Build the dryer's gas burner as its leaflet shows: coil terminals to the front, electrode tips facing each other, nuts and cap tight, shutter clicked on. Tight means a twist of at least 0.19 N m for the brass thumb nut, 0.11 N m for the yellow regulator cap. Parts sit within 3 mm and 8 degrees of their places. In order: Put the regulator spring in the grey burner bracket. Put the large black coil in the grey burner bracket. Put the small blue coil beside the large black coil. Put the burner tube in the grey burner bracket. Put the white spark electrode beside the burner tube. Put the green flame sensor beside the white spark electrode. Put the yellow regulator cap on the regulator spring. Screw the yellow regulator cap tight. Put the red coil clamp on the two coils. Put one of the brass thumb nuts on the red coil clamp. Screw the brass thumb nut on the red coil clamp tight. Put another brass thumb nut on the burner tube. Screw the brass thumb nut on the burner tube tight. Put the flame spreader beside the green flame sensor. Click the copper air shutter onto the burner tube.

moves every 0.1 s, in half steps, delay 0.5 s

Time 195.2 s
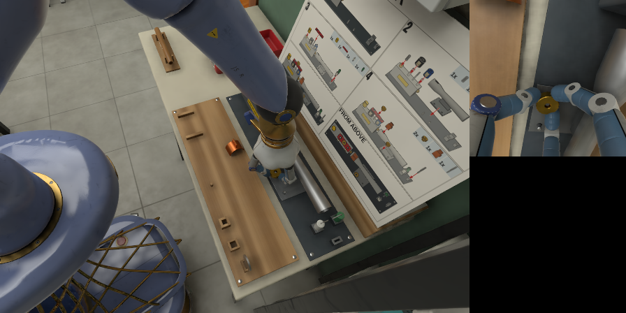C560 R526643323513599501599487507019t500482645i516504645m488513646e467519312

hold
Ri470500483m521469477
R500498500500500500500
Rt501521489i470501484m521468477
R499500498
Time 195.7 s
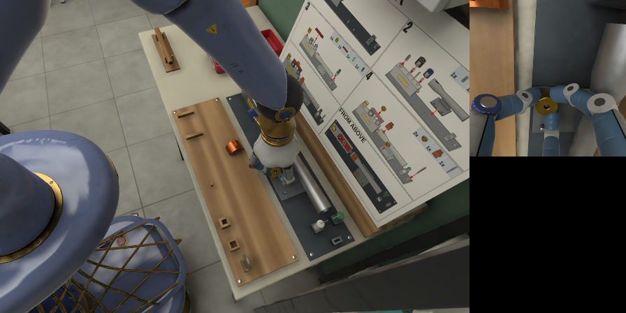C560 R526643324512599500599488494018t500483645i514503645m488514646e466519314

Rt501521488i471501484m521467476
hold
R500500500500500500500
Rt501521488i472501485m522467476
hold
hold
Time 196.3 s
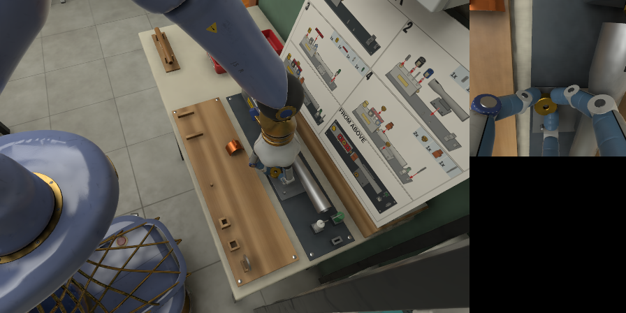C560 R526643324512599500599488495018t500482646i513505645m487513647e467519314

R500500500500500500500t501521488i473501486m523467475
hold
hold
hold
R499500498t501516492i481497490m521474481
R498500497500504500500t500506498i496497498m507492496
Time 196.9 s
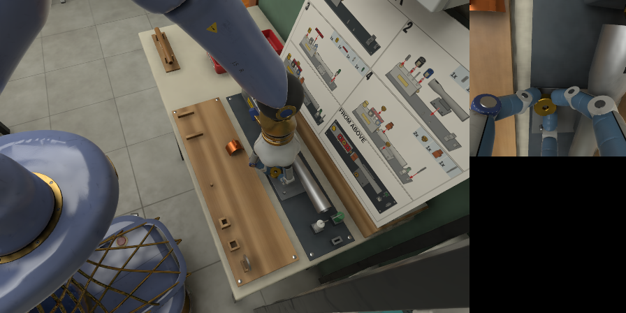C560 R526643324512599500599488495018t500482645i512506645m485512647e467519314

R497498492500508500500t500499500i503498500m499500500
Ri503498500m498501500
Rt500499499i502498499m497500500
R499500498t500498500i502497499m497501500
Rt500497500i502498499m497501500
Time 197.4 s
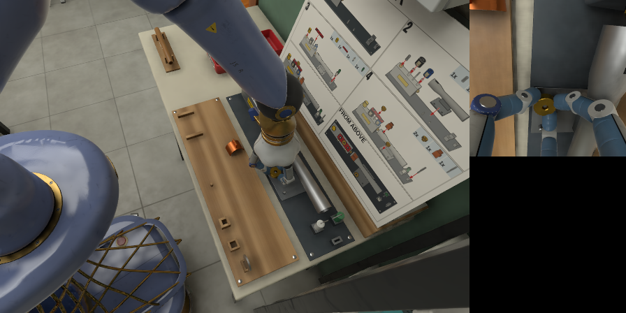C560 R527643324513599500599487497018t500482646i508511645m485512647e466519314

Rt500497500i502497499
Rt500499500i502497498
Rt500501500
R498500501500492500500
R498500501500458500500i501497499
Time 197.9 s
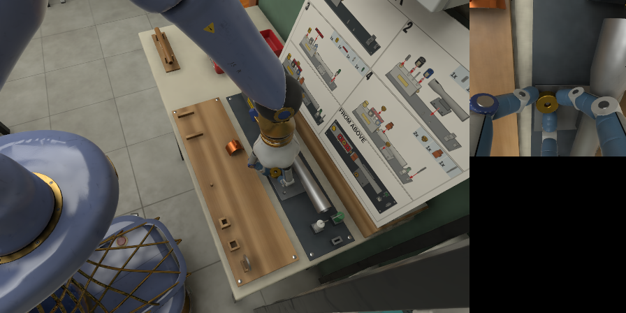C560 R526643323513599500599487493025t500479646i514511646m482513647e466519314

R500500500498420501500i501496499
R502500496498400501500
R501500497501404502500t500501501i501501502m503496500
R502500499501438502500t500503501i503503502m504495500
R502498499t500504501m505495500
